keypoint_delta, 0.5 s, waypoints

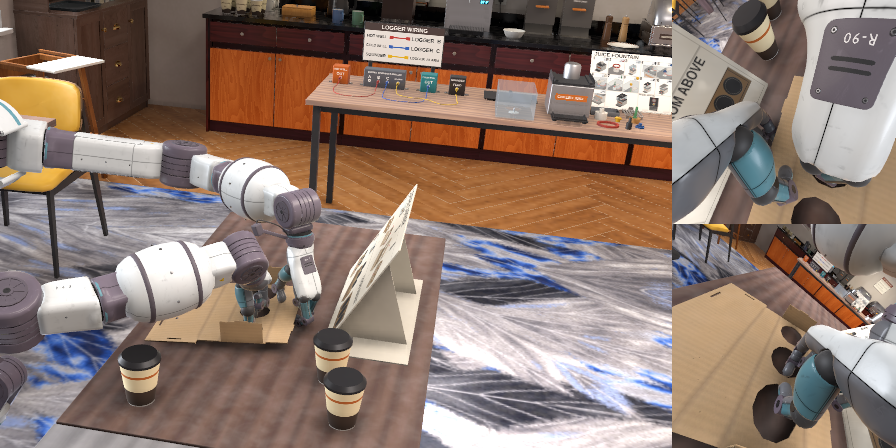R -130 905 1596, 8 100 4, 17 -5 98, 5, tips 24 39 133, 27 73 135, 9 55 79. L -56 904 1651, -28 90 33, -59 -43 68, 23, tips 24 -28 133, 25 -88 135, 9 -54 93. Base. Camera 921, 2 38 92, 100 -6 0

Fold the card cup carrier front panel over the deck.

R500501499500501505498501496t501507497i501494497m500500501 L498500501500502497495498503t500500500i500501500m499500500 B500500500
